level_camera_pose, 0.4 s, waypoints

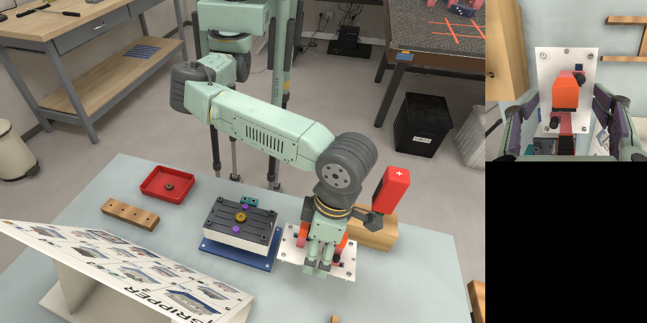R 147 532 291, 0 100 0, -31 0 -95, 87. Base. Camera 631, -1 70 72, 100 2 0
R537633323500600500469500405087 B500500500

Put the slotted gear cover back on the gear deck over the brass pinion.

R524617330500600500469500405079
